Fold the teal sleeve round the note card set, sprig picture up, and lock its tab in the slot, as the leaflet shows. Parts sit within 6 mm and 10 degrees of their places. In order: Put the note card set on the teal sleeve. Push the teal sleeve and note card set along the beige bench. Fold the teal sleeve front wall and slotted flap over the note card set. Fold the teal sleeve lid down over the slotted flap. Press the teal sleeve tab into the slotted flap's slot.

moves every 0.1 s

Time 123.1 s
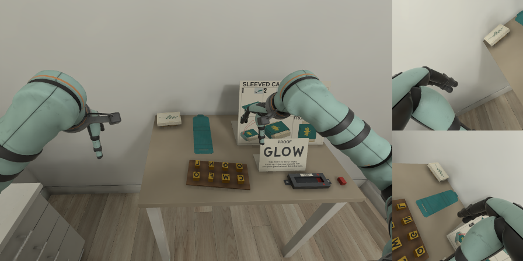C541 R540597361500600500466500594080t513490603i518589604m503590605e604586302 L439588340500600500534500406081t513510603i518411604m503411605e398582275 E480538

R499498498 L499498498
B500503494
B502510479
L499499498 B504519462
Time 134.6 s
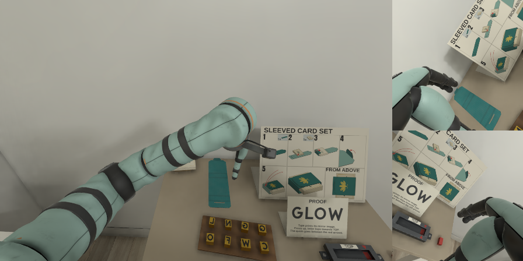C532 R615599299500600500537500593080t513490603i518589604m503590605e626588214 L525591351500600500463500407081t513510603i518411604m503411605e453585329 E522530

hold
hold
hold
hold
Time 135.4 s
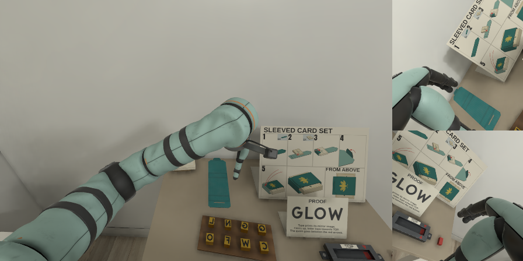C532 R615600299500600500537500593080t513490603i518589604m503590605e625587213 L525591351500600500463500407081t513510603i518411604m503411605e451584329 E522530

R499513499e509492493 L499513500e491497510
R499517500e508497494 L498518500e492502510
R499522500e507501495 L498522500e492506510
R499526500e506505496 L499526500499500500500e493509509
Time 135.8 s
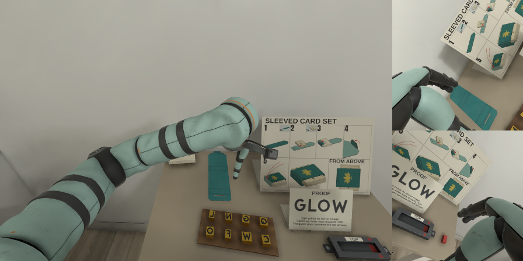C534 R614600297500600499537501593080t513490603i518589604m503590605e627577207 L523592348500600500463500407081t513510603i518411604m503411605e445576330 E522530

R499523499e505507498 L499523499e496510509
R499520499499500500500e505507499 L499520499e496510509
R499519499e504508500 L499520499e497511508
R498517499e503508500 L499518500e498511508
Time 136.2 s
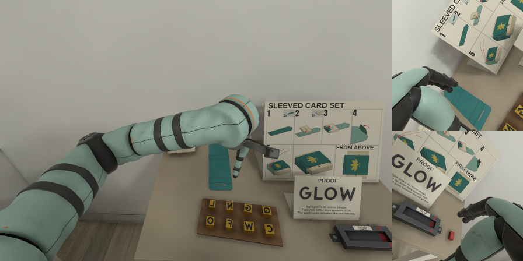C536 R612600292500600499537501593080t513490603i518589604m503590605e627570202 L522592343499600499463499407081t513510603i518411604m503411605e442570329 E522530

R498516499e503508500 L498516499e499511508
R499518499e503509500 L498517499e499512508
R499518500e503508500 L499518500e499511508
R499518500e502507500 L499518500e499511508
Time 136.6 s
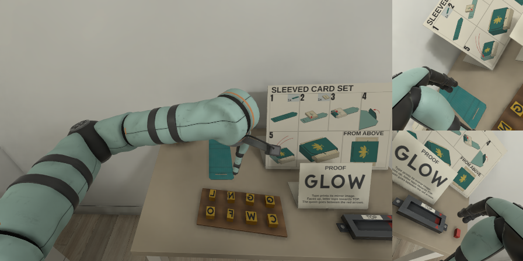C537 R610599288500600499537501593080t513490603i518589604m503590605e627564197 L520591339499600499463499407081t513510603i518411604m503411605e439566329 E522530

R499517499e502506500 L498517499e499511508
R499517499e502506500 L498517499e500511508
R499517499e501505500 L499517499e500510508
R499516499e500502500 L499516499e500509508
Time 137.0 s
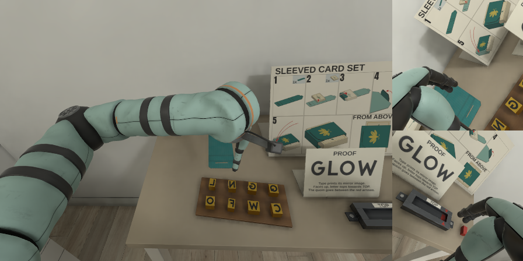C540 R608597283500600499536501593080t513490603i518589604m503590605e626554191 L517589333499600499464499407081t513510603i518411604m503411605e436559326 E522530

R499516498e499499500 L499517499e500509508
R499517498e498494501 L499518499e500509508
R498516499e497498502 L498515499e500508508
R498514499e500519500 L498514499e501506508
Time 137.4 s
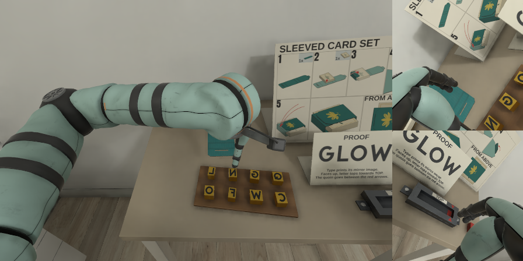C543 R605594277500600499536501593080t513490603i518589604m503590605e623541186 L514586327499600499464499407081t513510603i518411604m503411605e434551323 E522530

R499510498501500500500e503539499 L499511498e501504508
R500505497e503530498 L499504498501500500500e499497505
R499500497e501509499 L499499498e499493501
Re500496501 Le500494499
